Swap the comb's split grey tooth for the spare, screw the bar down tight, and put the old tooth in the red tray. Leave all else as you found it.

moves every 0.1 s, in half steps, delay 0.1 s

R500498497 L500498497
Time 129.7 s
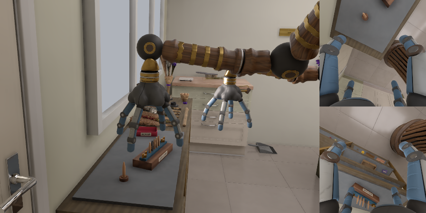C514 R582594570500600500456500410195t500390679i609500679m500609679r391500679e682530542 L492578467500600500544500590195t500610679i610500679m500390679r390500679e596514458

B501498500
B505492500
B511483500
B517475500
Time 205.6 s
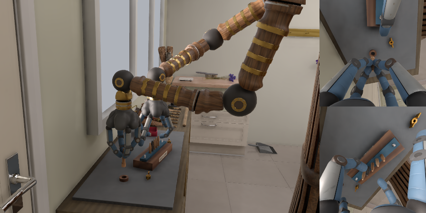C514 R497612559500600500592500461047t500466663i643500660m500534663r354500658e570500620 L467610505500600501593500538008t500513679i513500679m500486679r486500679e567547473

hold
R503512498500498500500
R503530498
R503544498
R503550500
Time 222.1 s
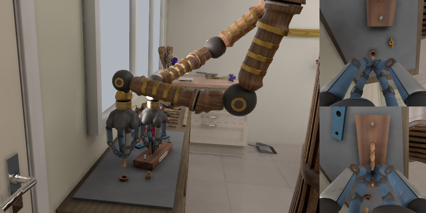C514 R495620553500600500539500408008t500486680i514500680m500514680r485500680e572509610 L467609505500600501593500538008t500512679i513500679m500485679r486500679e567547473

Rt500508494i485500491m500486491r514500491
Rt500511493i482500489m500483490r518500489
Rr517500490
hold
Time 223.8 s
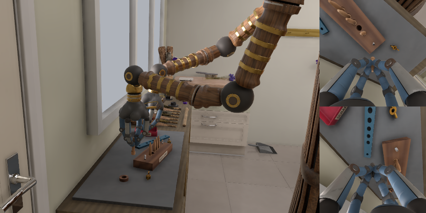C514 R485609586477597489516492402006t500487678i512500679m500513678r486500679e591509631 L475607532500600500591500458006t500511679i512499679m500486679r486500678e566546479

R505500601482524520500 L525500578500570500500
R506500599482522520500 L528498575502570499500
R507500597479522519500e564516514 L540498565502564499500
R507500600478522518500 L549498549503554500500
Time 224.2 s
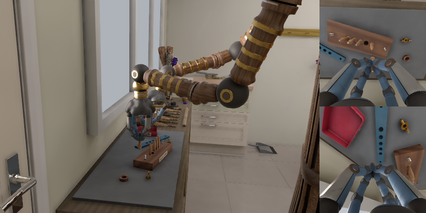C514 R485609608461590480501479402006t500487678i512500679m500513678r486500679e610514637 L482608550500600500557500418006t500511679i512499679m500486679r486500678e564544485

R507498600478520518500 L554498518501532502500
R506500596478520518500 L555500491500512500500
R504500593478520518500 L541508481
R505506584479516515500 L522514487502500499500
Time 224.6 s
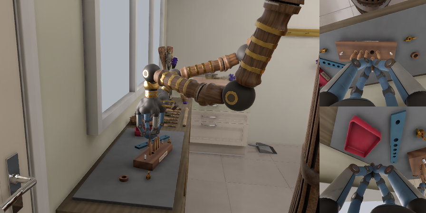C514 R486609633444578472489460409006t500487678i512500679m500513678r486500679e623519638 L494608553499600500539500408006t500511679i512499679m500486679r486500678e570546481

R503516564484512511500 L507518493
R502526538490508507500 L502518496
R501530516 L500510497
R502526503498502501500
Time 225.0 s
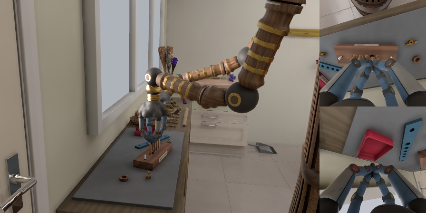C514 R486614644438572469486451414006t500487678i512500679m500513678r486500679e621522634 L494612552500600500539500408006t500511679i512499679m500486679r486500678e571547480

R502512499
Ri483499489m500485491
hold
hold
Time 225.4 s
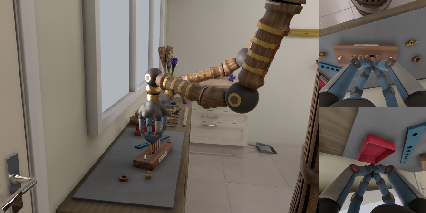C514 R486616644437572469486450414006t500487678i512500679m500513678r486500679e620522633 L495612552500600500539500408006t500511679i512499679m500486679r486500678e571547480

L500500497
R502498496
hold
hold
hold
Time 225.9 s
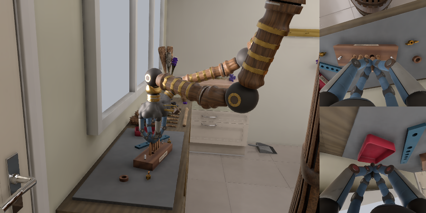C514 R486616644438572469486450414006t500487678i512500679m500513678r486500679e620523633 L495612552500600500539500408006t500511679i512499679m500486679r486500678e571547480

hold
hold
R501496494 L501498494r516500491
hold
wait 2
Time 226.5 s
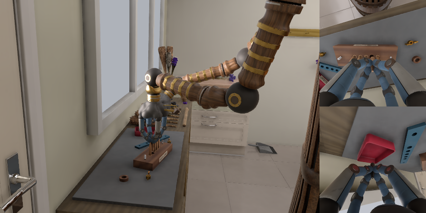C514 R486616644438572469486450414006t500487678i512500679m500513678r486500679e620523633 L495612552500600500539500408006t500511679i512499679m500486679r486500678e571547479

R499508496e483496500 L503506500
R498522494 L504512502
R497530495503500500500 L504514499
R497532495 L503512498
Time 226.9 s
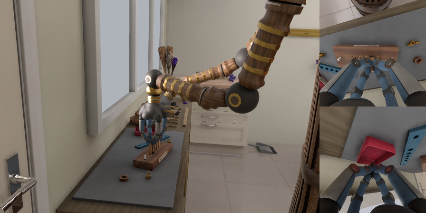C514 R485620643438572469486450414006t500487678i512500679m500513678r486500679e618523632 L495614552500600500539500408006t500511679i512499679m500486679r486500678e571547480

R499528496 L502512496
R502520496 L500510497
Rm501486492r517499490
hold
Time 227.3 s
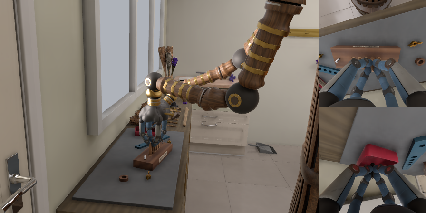C514 R485626643437572469486451414006t500487678i512500679m500513678r487500679e614524629 L495616552500600500539500408006t500512679i512499679m500486679r486500678e571547479

hold
hold
hold
L500504497
L500510497
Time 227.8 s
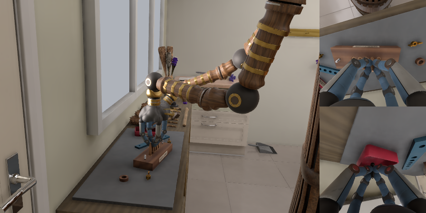C514 R485626643437572470486451414006t500487678i512500679m500513678r487500679e614524629 L495616552500600500539500408006t500512679i512499679m500486679r486500678e571547479

R502498496 L502512496
Rt500507496i487499492m500489494r513500493 L502510496t500492495i489500494m499514492r513499493
Rt500503499i495500498m500496498r504500498 Lt500497499i496500498m500505498r504500498
Rt500499500i501500500m500501500r499500500 Lt500501500i501500500m500499500r499500500
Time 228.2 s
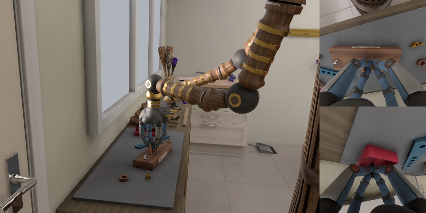C514 R485626643437572470486451414006t500486678i513500679m500513678r486500679e614524629 L495619552500600500539500408007t500512679i512500679m500486679r486500678e571547479

Rt500499500i501500500m500501500r499500500 L502500499t500501500i501500500m500499500r499500500
Rt500498499i502500499m500502499r498500499 Lt500502499i502500499m500498499r498500499
Rt500498499i502500499m500502499r498500499 Lt500502499i502500499m500498499r498500499
Rt500494500i507500500m500506500r494500500 Lt500507500i506500500m500494500r494500500
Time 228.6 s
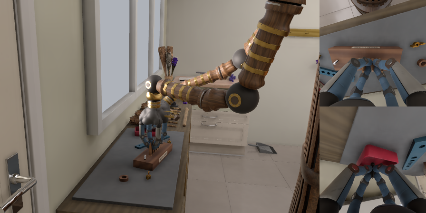C514 R485626643437572470486451414010t500484679i515500679m500515679r484500679e614524629 L495619552500600500539500408011t500514679i514500679m500483679r484500679e571547479

Rt500493500i508500500m500507500r493500500 Lt500507500i507500500m500493500r493500500
Rt500495501m500506501 Lm500496501r495500501
Lm500499500r498500500
R502494496 L502496496t500501500
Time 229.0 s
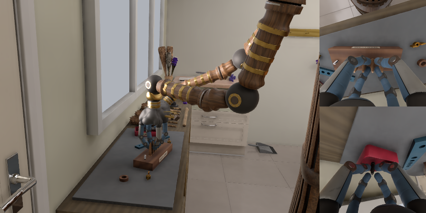C514 R485626643437572470486451414023t500478678i521500679m500521678r478500678e614524629 L495619552500600500539500408024t500521679i520500678m500478679r478500678e571547479

R502486496m500501500 L500484497r501500500
R500476497 L500468497t500502500i502500500m500498500r498500500
R502462499 L500446493t500502500
R502448496502500499500e518484526 L501434480500498500500
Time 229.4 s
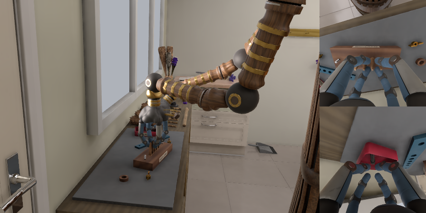C514 R485622643437572470486451414025t500477679i523500679m500522679r477500679e617523631 L495615552500600500539500408026t500522679i522500678m500477679r478500678e571547479

R504436488508494497500e521474537 L496450449500490500500
R507434475515486494500t500497500i503500500m500503500r497500500e519468541 L493474417499484498500r500500501
R510448459529472489500t500492500i508500500m500509500r492500500 L490492399499480498500
R511466443540460484500t500486500i514500500m500514500r486500500 L488498396500480500500
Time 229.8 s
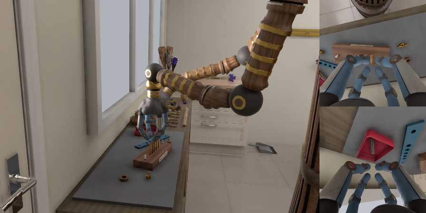C514 R486610640442577472491460409028t500476679i524500679m500524679r476500678e622517639 L494605540500600500546500411028t500523679i523500678m500476679r476500679e575549471

R512482438542454480500t500486500i514500500m500515500r486500500 L491500396500480500500
R512492440539452480500 L492502398500480500500
R512496440537450476500e427446517 L491510404499480498500
R514496439534450476500e416444510 L492516413499482498500
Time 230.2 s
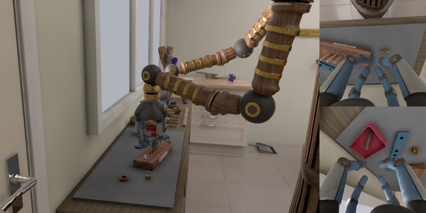C514 R489608628462591482520489403058t500461679i538500679m500539678r462500678e612506646 L492606518500600501559501419028t500523679i523500678m500476679r476500679e580551461

R514496439530448474500 L495524433498486501500
R514498439527446472500i501500500 L497530451498490501500
R512498440522448472500 L499534467500494500500
R511496446519454475500 L500536478500496500500
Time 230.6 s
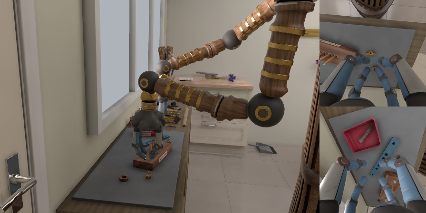C514 R493608616485599493556502417059t500460679i539500679m500540679r461500678e594496644 L490612505500600500567500426028t500523679i523500678m500476679r476500679e584552457

R510496461514466478500 L500536486
R506498474507478485500 L502536489
R504498488503488493500 L503532493
R504498495 L503526498500498500500
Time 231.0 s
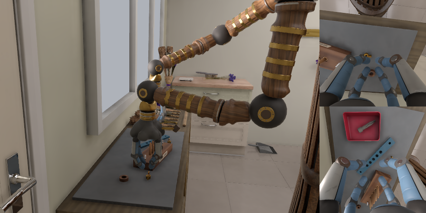C514 R495608609499600500574500433059t500460679i540500679m500540679r461500678e585493639 L490620502500600500568500426028t500523679i523500678m500476679r476500679e585552456

L502514499
hold
hold
hold
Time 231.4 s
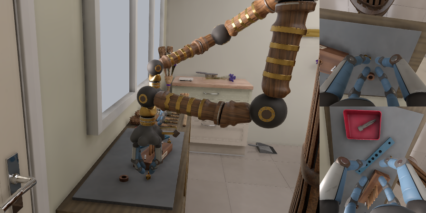C514 R495607608500600500574500433059t500460679i540500679m500540679r461500678e585493639 L490623502500600500568500427028t500523679i523500678m500476679r476500679e584552456

hold
hold
R503500500
L503498500
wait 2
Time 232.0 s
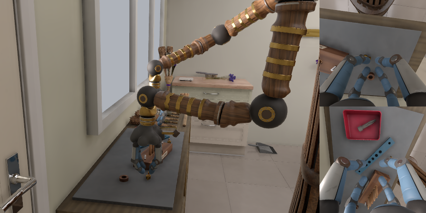C514 R495608609500600500574500433059t500460679i540500679m500540679r461500678e585493639 L490623502500600500568500427028t500523679i523500678m500476679r476500679e584552456

hold
Rt500496501i505500502m500503501r494500502
Rt500480505i522500505m500520505r477500505
Rt500456506i571500499m500545506r428500500
Rt500445501i584500489m500560500r416500489
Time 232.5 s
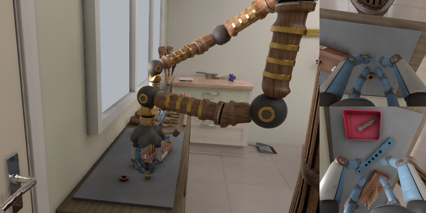C514 R495608609500600500574500433098t500440684i564500684m500558684r435500685e585493639 L490623502500600500568500427028t500523679i523500678m500476679r476500679e584552456

Rt500454495i572500481m500551495r428500481
Rt500471494m500531494r462500482
Rt500484496i516500490r482500488
Ri514500489r493500494
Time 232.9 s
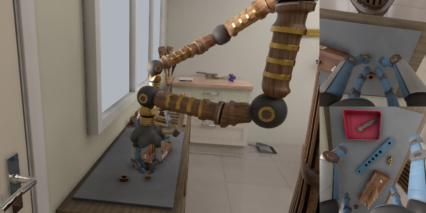C514 R495608609500600500574500433195t500391679i635500666m500609680r365500667e585493639 L490623502500600500568500427028t500523679i523500678m500476679r476500679e584552456

Rt500497499r492500494
Rt500506500m500499500r489500491
Rt500512500m500493499
Rt500513500m500488500
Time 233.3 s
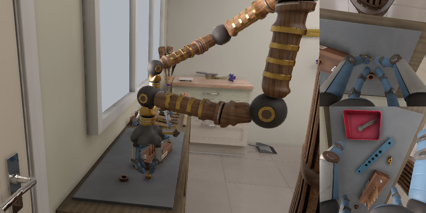C514 R495608609500600500574500433192t500395679i645500658m500607679r357500660e585493639 L490623502500600500568500427028t500523679i523500678m500476679r476500679e584552456

Rt500510500m500489500
Rt500507500m500489500
Rt500505500m500489500
Rt500505500m500489500
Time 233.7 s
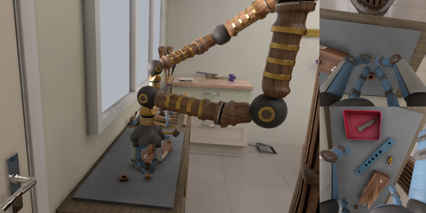C514 R495608609500600500574500433169t500405679i645500658m500594679r354500658e585493639 L490623502500600500568500427028t500523679i523500678m500476679r476500679e584552456

Rt500506500m500489500
Rt500507500m500489500
Rt500507500m500489500
Rt500508500m500489500
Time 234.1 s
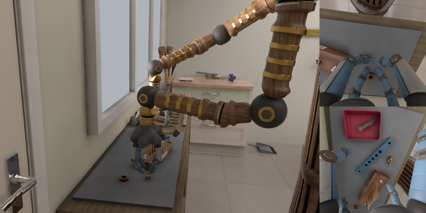C514 R495608609500600500574500433145t500414679i645500658m500579679r354500658e585493639 L490623502500600500568500427028t500523679i523500678m500476679r476500679e584552456

Rt500508500m500489500
Rt500508500m500489500
Rt500508500m500488500
Rt500508500m500488500
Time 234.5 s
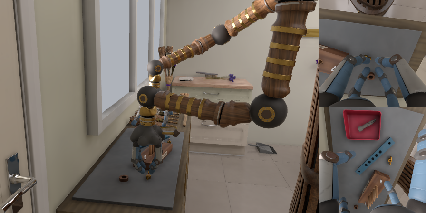C514 R495608609500600500574500433122t500424679i645500658m500566679r354500658e585493639 L490623502500600500568500427028t500523679i523500678m500476679r476500679e584552456

Rt500508500m500488500
Rt500510500m500487500
Rt500512500m500487500
Rt500512500m500487495
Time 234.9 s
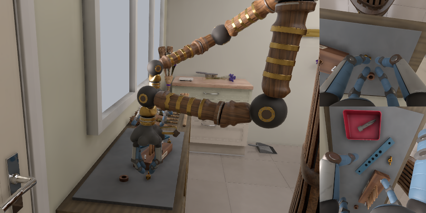C514 R495608609500600500574500433099t500434679i645500658m500553679r354500658e585493639 L490623502500600500568500427028t500523679i523500678m500476679r476500679e584552456

Rt500512499m500487489
Rt500513500m500489488
Rt500512498m500495493
Rt500512494m500496494
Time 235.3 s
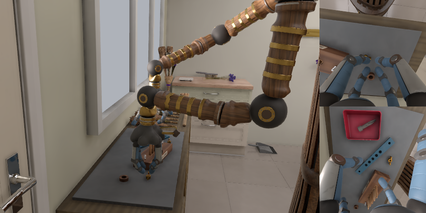C514 R495608609500600500574500433065t500452679i645500658m500537668r354500658e585493639 L490623502500600500568500427028t500523679i523500678m500476679r476500679e584552456

Rt500512488m500497495
Rt500511487
Rt500506495m500497498
Rt500498502m500499500
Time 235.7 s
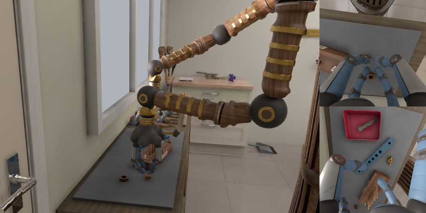C514 R495608609500600500574500433048t500465666i645500658m500534663r354500658e585493639 L490623502500600500568500427028t500523679i523500678m500476679r476500679e584552456

Rt500500499
Rt500502497m500499499
Rt500504498i496500503m500494497r502500502
Rt500501499i501500499m500501500r500500499
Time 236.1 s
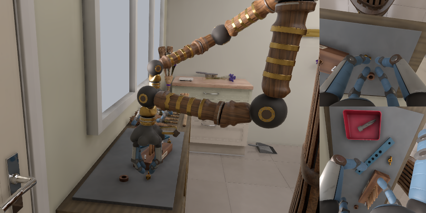C514 R495608609500600500574500433045t500466665i645500659m500532662r354500658e585493639 L490623502500600500568500427028t500523679i523500678m500476679r476500679e584552456

R502500499i501500499
Rr498500498
Rt500500499r495500496
R503500498t500500498r495500496
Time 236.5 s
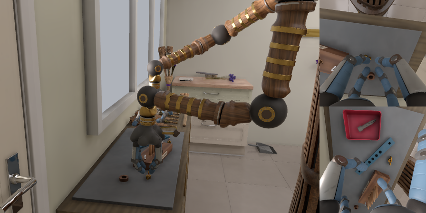C514 R495608609500600500574500433047t500466664i645500658m500533663r357500660e585493639 L490623502500600500568500427028t500523679i523500678m500476679r476500679e584552456

L502500499
R502500499t500500499
R502502499
hold
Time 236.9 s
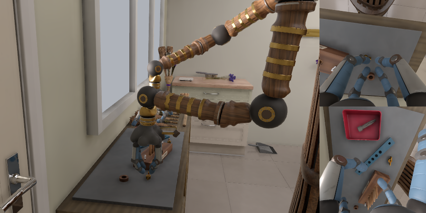C514 R495608609500600500574500433047t500466663i645500658m500534663r355500658e585494639 L490623502500600500568500427028t500523679i523500678m500476679r476500679e584552456

R500502497
hold
R502502499
R503502500
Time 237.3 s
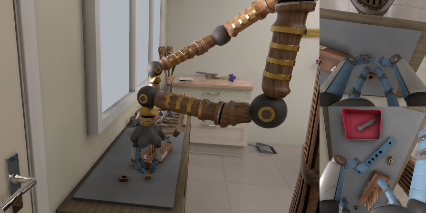C514 R495609609500600500574500433047t500466663i645500658m500534663r355500659e585494638 L490623502500600500568500427028t500523679i523500678m500476679r476500679e584552456

R503502498
R502502499
R502504499
R502504499
